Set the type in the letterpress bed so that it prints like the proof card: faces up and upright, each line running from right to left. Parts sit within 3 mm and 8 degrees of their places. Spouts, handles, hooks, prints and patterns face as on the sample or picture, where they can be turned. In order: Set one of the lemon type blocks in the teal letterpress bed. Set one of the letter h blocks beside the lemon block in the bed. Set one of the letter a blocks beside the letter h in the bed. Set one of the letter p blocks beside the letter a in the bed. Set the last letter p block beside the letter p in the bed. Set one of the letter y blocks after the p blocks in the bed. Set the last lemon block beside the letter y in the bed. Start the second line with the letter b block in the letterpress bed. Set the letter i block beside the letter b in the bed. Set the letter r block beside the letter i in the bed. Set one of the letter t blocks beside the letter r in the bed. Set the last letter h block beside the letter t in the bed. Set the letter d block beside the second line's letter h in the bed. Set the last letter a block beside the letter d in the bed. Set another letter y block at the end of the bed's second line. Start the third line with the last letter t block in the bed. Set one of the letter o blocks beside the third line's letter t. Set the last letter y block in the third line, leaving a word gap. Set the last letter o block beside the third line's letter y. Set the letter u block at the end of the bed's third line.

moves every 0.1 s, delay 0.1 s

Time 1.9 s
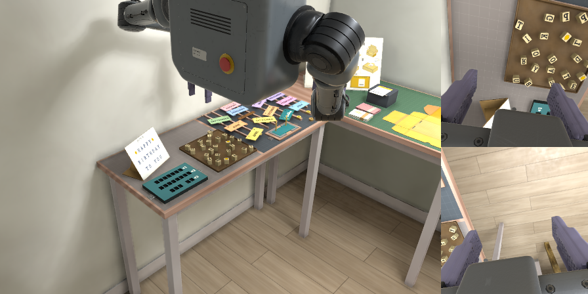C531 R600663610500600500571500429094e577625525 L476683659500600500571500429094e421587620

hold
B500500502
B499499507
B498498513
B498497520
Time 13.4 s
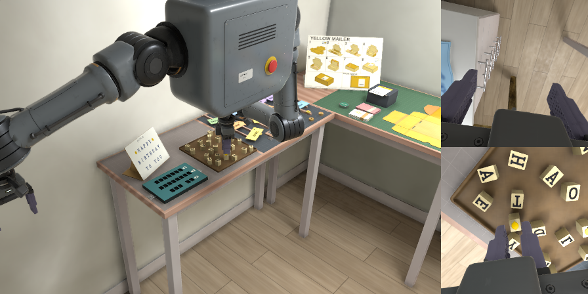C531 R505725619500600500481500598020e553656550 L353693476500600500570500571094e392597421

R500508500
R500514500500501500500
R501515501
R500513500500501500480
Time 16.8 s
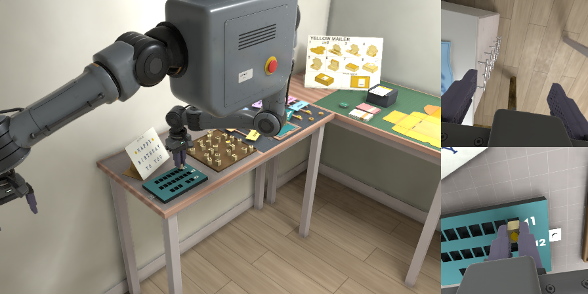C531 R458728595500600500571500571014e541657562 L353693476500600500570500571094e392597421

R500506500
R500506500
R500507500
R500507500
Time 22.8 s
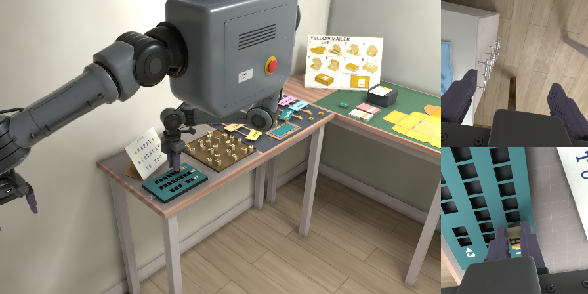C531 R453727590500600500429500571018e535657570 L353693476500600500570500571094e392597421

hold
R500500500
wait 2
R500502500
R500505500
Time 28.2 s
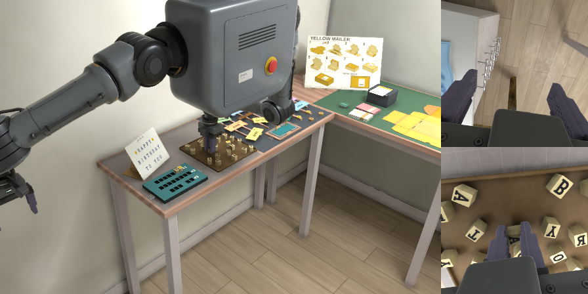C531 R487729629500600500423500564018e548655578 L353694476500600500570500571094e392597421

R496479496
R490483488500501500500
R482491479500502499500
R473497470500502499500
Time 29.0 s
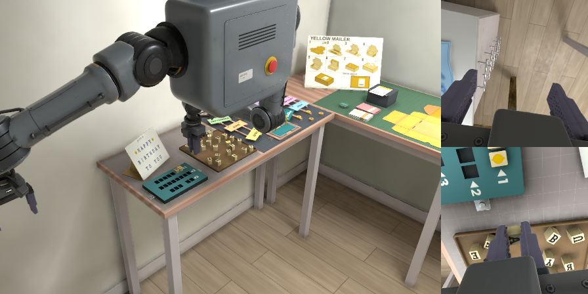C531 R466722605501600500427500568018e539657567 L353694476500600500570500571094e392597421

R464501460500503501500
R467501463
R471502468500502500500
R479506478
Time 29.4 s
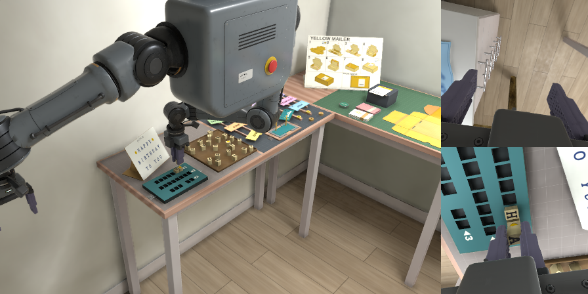C531 R452723589500600501429500571018e534657569 L353693476500600500570500571094e392597421

R489511488
R496511495
R500509499
R500505500
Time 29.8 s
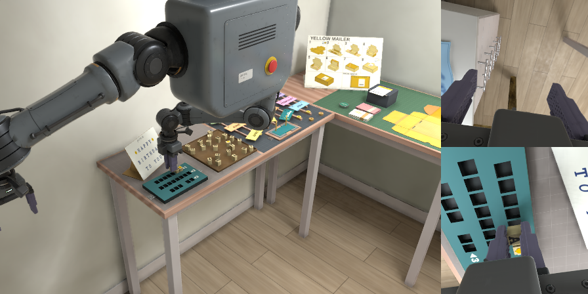C531 R450727587500600500429500571018e533656572 L353693476500600500570500571094e392597421

hold
hold
hold
R500502501
R500505500
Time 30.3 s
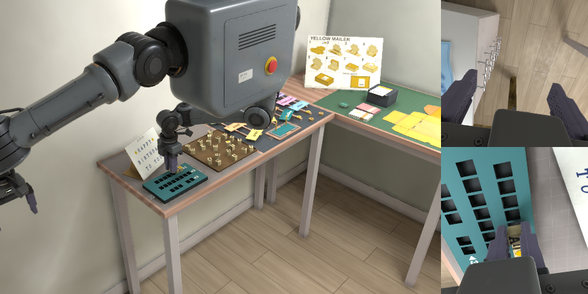C531 R450728587500600500429500571018e533656573 L353694476500600500570500571094e392597421

R500506500
R501506500
R500508500
R500508500
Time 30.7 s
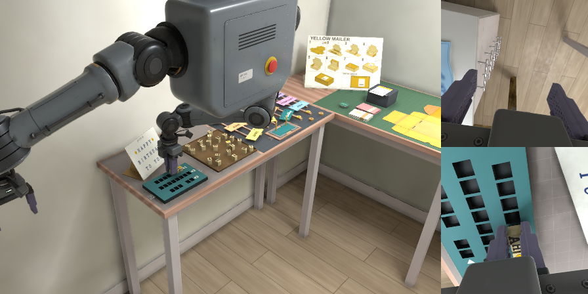C531 R450730587500600500429500571018e533656575 L353693476500600500570500571094e392597421

R500505501
hold
hold
hold
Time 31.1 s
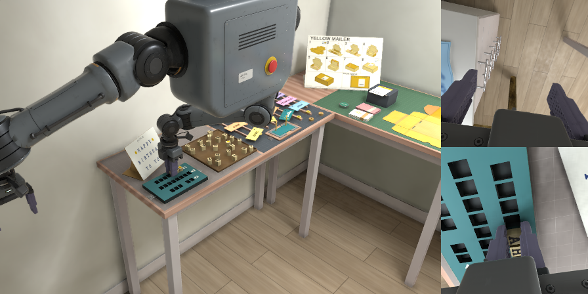C531 R450732588500600500429500571018e533656576 L353694476500600500570500571094e392597421

R500500500500500500511
hold
hold
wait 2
R500500500
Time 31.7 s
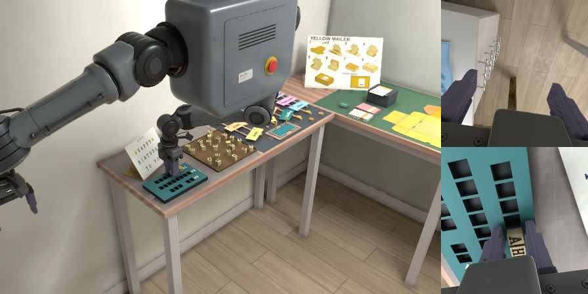C531 R450732588500600500429500571029e533656576 L353694476500600500570500571094e392597421

R500497500
R500491500
R502486501500501500500
R506482505500502500500
R516485514500505500500
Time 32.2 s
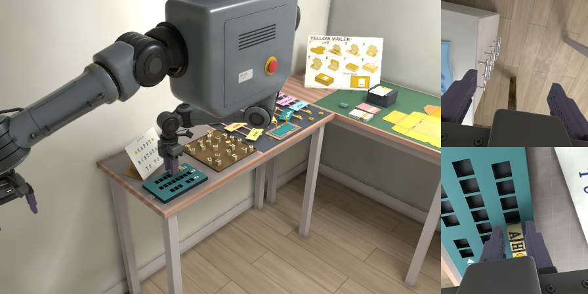C531 R451727588500600500430500571029e534656571 L353693476500600500570500571094e392597421

R527491525500509500500
R537497533500511500500
R542499538500512500500
R544500540500513500500
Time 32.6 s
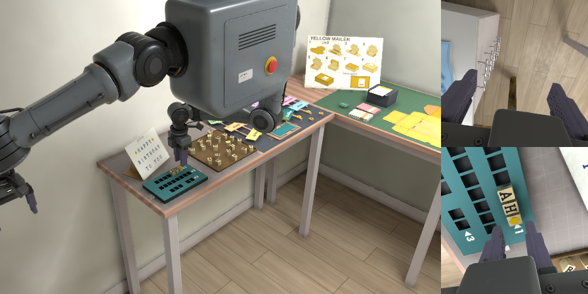C531 R464724600500600500441500580029e542657566 L353693476500600500570500571094e392597421

R544500540500514500500
R544500540500514499500
R544500539500514499500
R544500540500514500500
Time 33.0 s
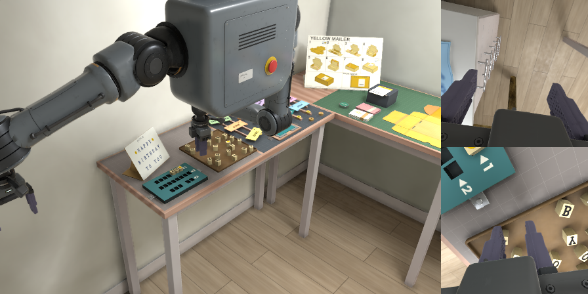C531 R483724618500600499459500591029e545657563 L353693476500600500570500571094e392597421

R544500540501513500500
R543500540501513499500
R544500540500514499500
R542501538500513500500
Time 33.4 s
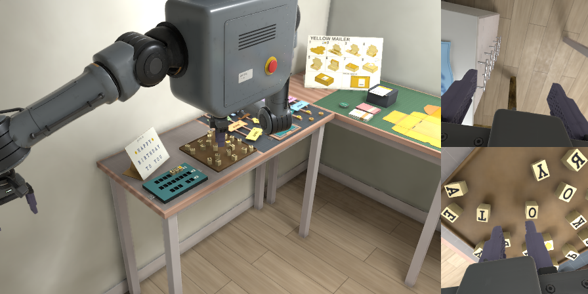C531 R503724636500600500478500598029e545657566 L353694476500600500570500571094e392597421

R538503534501512500500
R530504527501509499500
R518504517500506500500
R509504508500503500500
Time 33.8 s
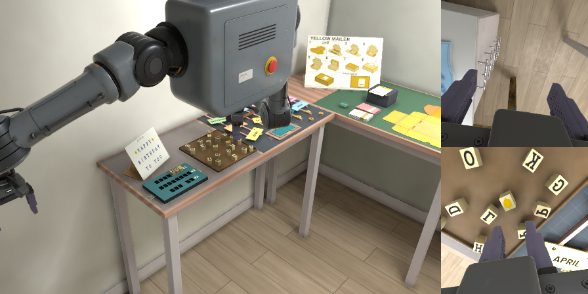C531 R517725649500600500494500600029e547656573 L353694476500600500570500571094e392597421

hold
hold
hold
hold
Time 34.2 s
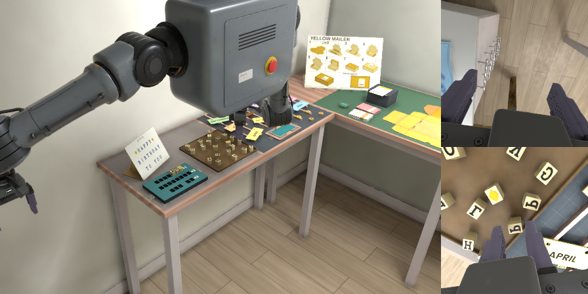C531 R519726651500600500496500600029e548656574 L353693476500600500570500571094e392597421

R500506500
R500512500500501500500
R500514500
R499512500500500500471
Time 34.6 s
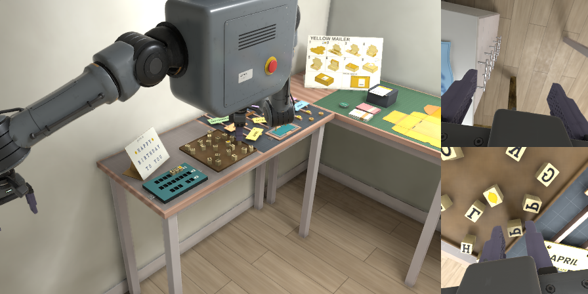C531 R519730651500600500497500600029e551656575 L353694476500600500570500571094e392597421

R500507500
R500502500
hold
hold
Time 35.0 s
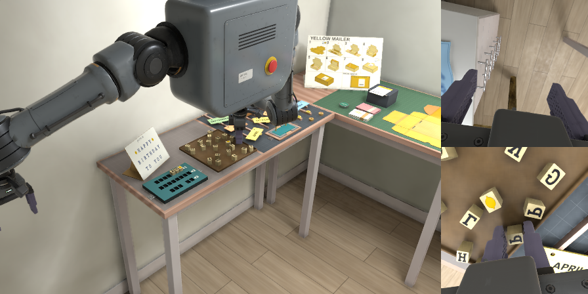C531 R519732651500600500497500600018e552655576 L353694476500600500570500571094e392597421

hold
R500499500
R500494500
R500487500
R498481499
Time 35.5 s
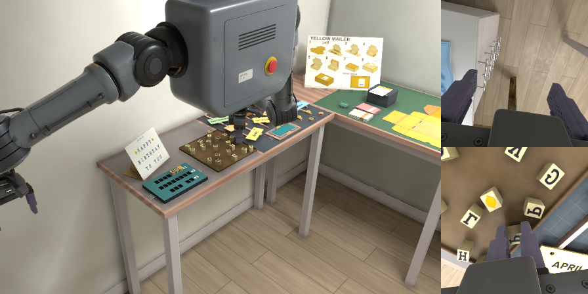C531 R519729651500600500497500600018e551656575 L353694476500600500570500571094e392597421

R494479495500499500500
R485484486500496500500
R475491476500492500500
R464497467499489499500
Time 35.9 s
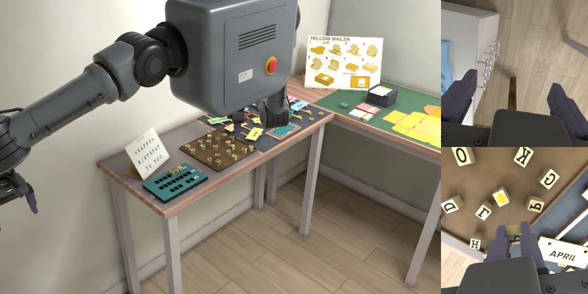C531 R514722646500600500492499600018e544657568 L353694476500600500570500571094e392597421

R455500460499487500500
R451500456500486500500
R451500455500485500500
R451500456500485501500
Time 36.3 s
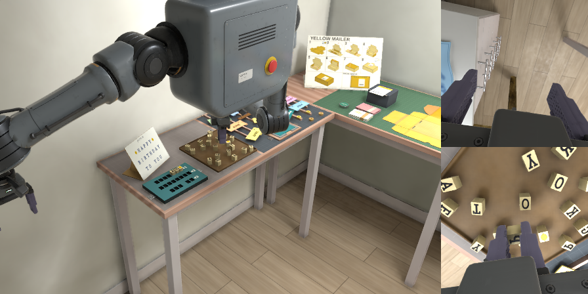C531 R495722628501600500472500596018e544657562 L353693476500600500570500571094e392597421

R451500456499485501500
R451501455499486500500
R450500456500486500500
R451500456500485501500
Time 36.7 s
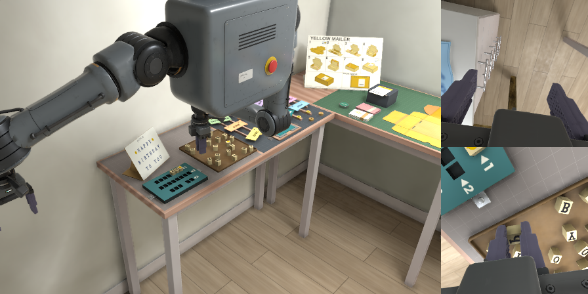C531 R473722608501600500452500587018e542657564 L353693476500600500570500571094e392597421

R452500457499486501500
R455501460499487500500
R460502465500488500500
R473506475500492501500
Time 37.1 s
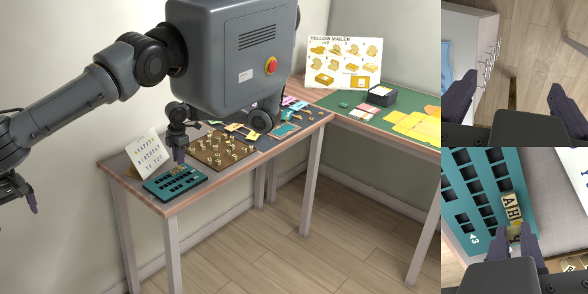C531 R453722590500600500434500575018e532657568 L353693476500600500570500571094e392597421

R485510486499495501500
R494511494
R498509498
R500506500
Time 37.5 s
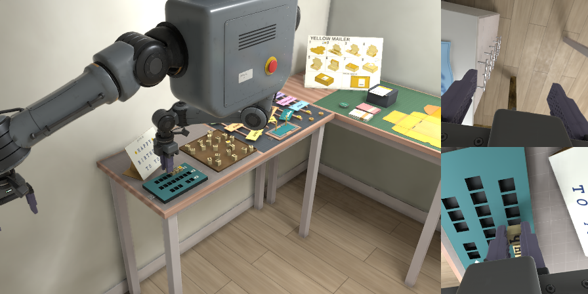C531 R447727584500600499429500571018e530656572 L353693476500600500570500571094e392597421

hold
hold
hold
hold
hold
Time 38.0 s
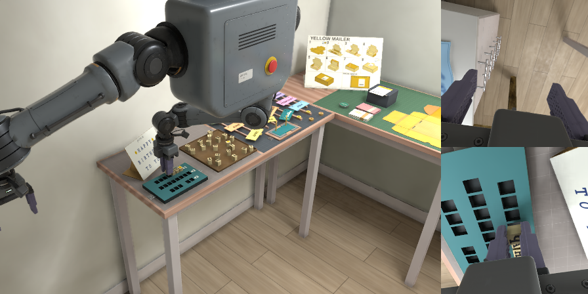C531 R447727584500600499429500571018e530656573 L353693476500600500570500571094e392597421

R501502501
R502505501
R501506501
R500506500
R499507500
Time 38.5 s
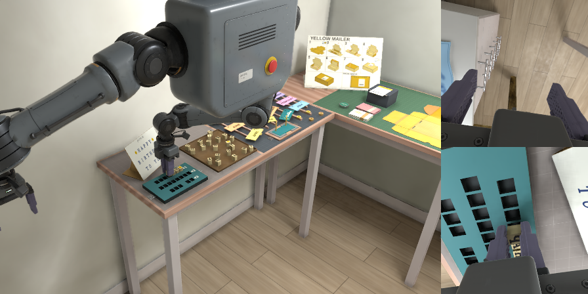C531 R447729584500600499429500571018e530656574 L353694476500600500570500571094e392597421

R500508500
R500505500501500500500
hold
hold
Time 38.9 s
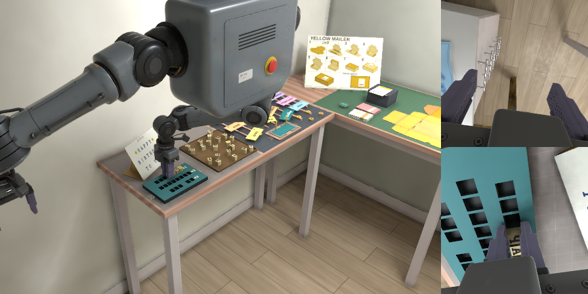C531 R447732584500600500429500571018e530655576 L353694476500600500570500571094e392597421

R500500500500500500511
hold
hold
hold
hold
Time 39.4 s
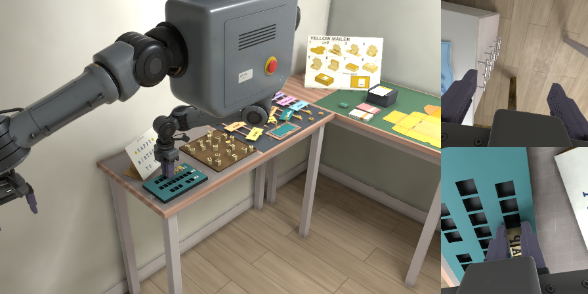C531 R447732584500600500429500571029e530655576 L353694476500600500570500571094e392597421

hold
R500499500
R500494500
R501488500
R504484505500502500500
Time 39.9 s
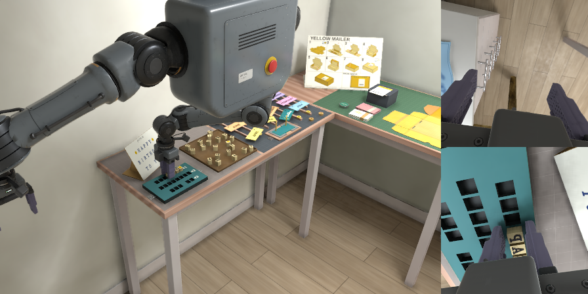C531 R447730584500600500429499571029e531656574 L353694476500600500570500571094e392597421

R510483511499505500500
R520488523500510500500
R530495533500515499500
R537498541500519499500
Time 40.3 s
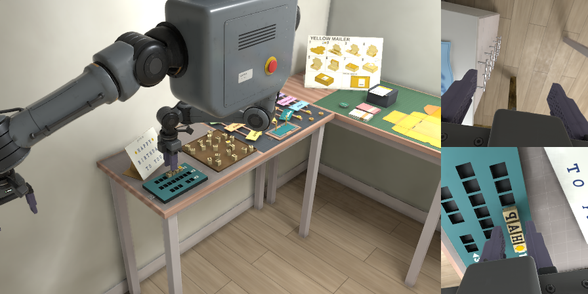C531 R453724592499600500438500578029e536657569 L353693476500600500570500571094e392597421

R540500545500521500500
R541500547500521500500
R541500547500521500500
R540500546501521500500
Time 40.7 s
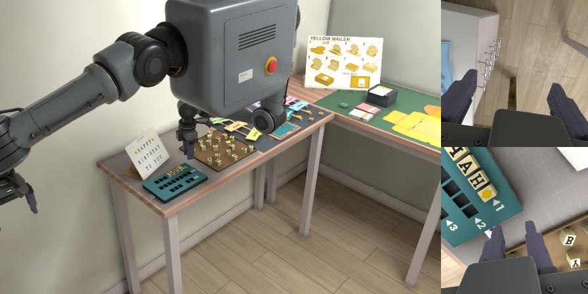C531 R471724612500600499465501594029e541657565 L353694476500600500570500571094e392597421

R540500546501521499500
R541500546500521499500
R540500546500521500500
R540500547501521500500
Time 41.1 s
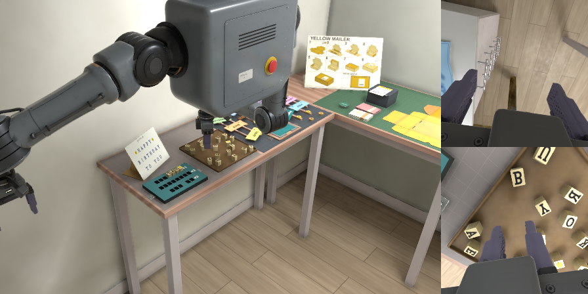C531 R489724632500600499497501600029e542657568 L353693476500600500570500571094e392597421

R540500546501521499500
R537501542500519499500
R532503537500517500500
R522505525501512500500e507496519
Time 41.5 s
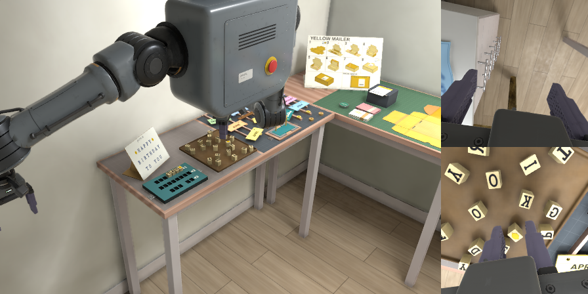C531 R505724652500600499528501596029e542656576 L353694476500600500570500571094e392597421

R513505514501506500500
R505503506500502500500
hold
hold
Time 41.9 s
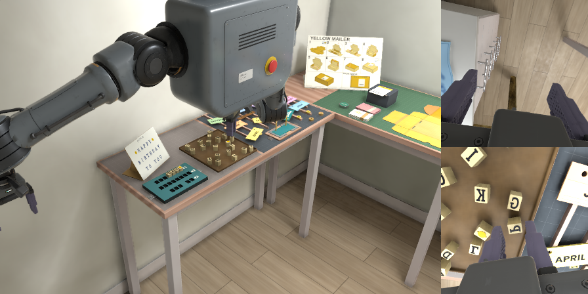C531 R510726658500600500536501593029e543655580 L353693476500600500570500571094e392597421

hold
hold
hold
R500506500500502500500
R501513500500503500500
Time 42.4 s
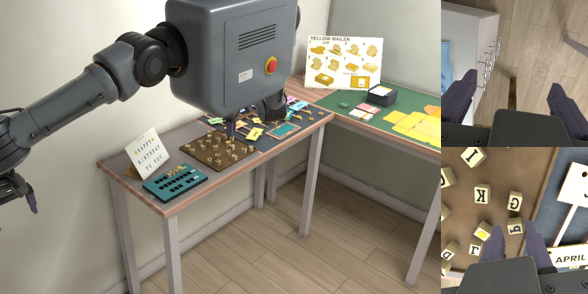C531 R510726658500600500536500593029e544655580 L353693476500600500570500571094e392597421

R501514500
R500512500500500500471
hold
R500502500
